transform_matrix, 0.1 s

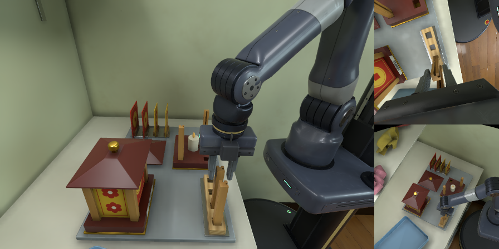R 424 138 154, 0 0 -100, -99 15 0, 32. Base. Camera 563 449 477, -15 -85 -50, -99 15 4
matrix: -0.154 -0.988 -0.003 0.424 -0.988 0.154 -0.002 0.138 0.003 0.002 -1.000 0.154; gripper: 0.032
base: 0.000 0.000 0.000

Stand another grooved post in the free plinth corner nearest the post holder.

matrix: -0.154 -0.988 -0.001 0.425 -0.988 0.154 -0.002 0.137 0.002 0.001 -1.000 0.151
